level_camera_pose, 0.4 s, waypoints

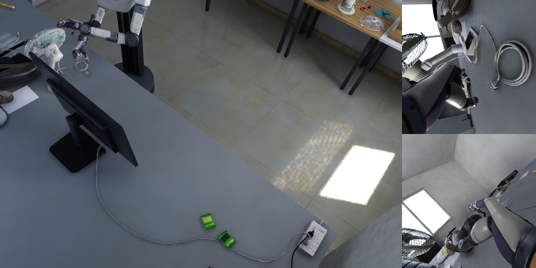R -806 1494 1954, -43 -10 -90, -85 -30 44, 96, tips 15 -12 123, 21 101 126, 4 107 125, -13 107 121, -28 104 102. L -662 1598 1735, 46 59 -66, 82 0 57, 28, tips 15 -17 125, 15 -76 125, 6 -44 75, -10 -40 66, -22 -40 59. Base. Camera 1688, 8 80 59, 100 -10 0
R299874739457490410415470544096t500500500i500500500m500500500r500500500l500500500 L334899684546559434582500557028t500500500i500500500m500500500r500500500l500500500 B500500500

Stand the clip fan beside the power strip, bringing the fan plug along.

R299874738i500504498 L338919681549559436579500561016t500490500i500510500r500499501
